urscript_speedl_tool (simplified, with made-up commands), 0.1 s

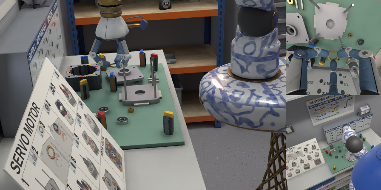R -104 455 1154, -1 100 -1, -32 -1 -95, 25, tips 0 -22 132, 18 10 132, -17 10 132. Base. Camera 583, -2 43 90, 100 5 0

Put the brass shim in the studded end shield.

speedl(in_tool([0.066, -0.059, 0.008, -0.01, 0.00, 0.14]), a=5)
rq_move(236)
set_thumb([0.000, 0.000, 0.000])
set_index([0.000, 0.000, 0.000])
set_middle([0.000, 0.000, 0.000])
set_base([0.000, 0.000, 0.00])
